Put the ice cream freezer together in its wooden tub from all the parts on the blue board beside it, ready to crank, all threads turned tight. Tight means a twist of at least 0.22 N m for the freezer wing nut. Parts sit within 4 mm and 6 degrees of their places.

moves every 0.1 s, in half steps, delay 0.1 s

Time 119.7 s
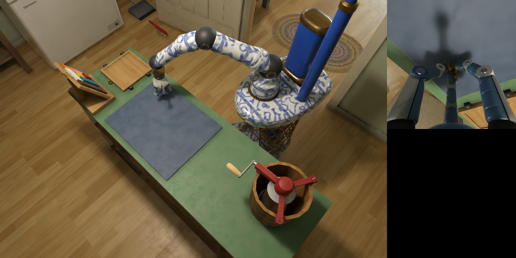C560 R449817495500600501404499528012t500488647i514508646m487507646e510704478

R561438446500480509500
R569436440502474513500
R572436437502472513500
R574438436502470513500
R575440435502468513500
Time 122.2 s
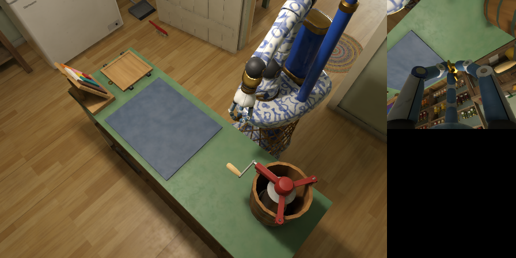C560 R544751408484595475474471408012t500488647i514508646m487507646e601664485

R577466425503460496500
R579468424503462496500
R580470422505462497500
R582474421510462497500
R582476421512462497500
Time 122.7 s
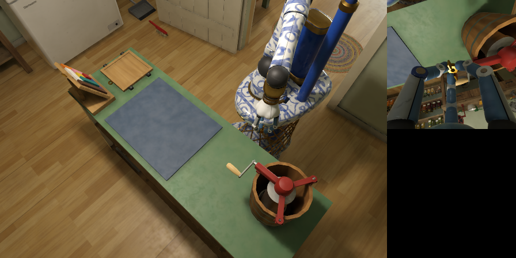C560 R565743389493597476507476403012t500488647i514508646m487507646e595662481

R582480421512462497500
R584484420513464498500
R585488419513466500500i489495494m512495493
R585494419512468501500
R584502420511468499500
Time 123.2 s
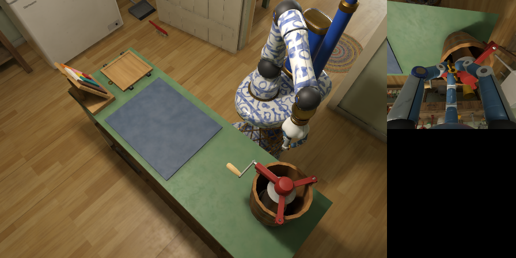C560 R587739368499599488537489408012t500488647i514508646m487507646e580663459

R585512422512470501500
R581522424512472501500
R574534431510476502500
R562544444507482501500
R542546462
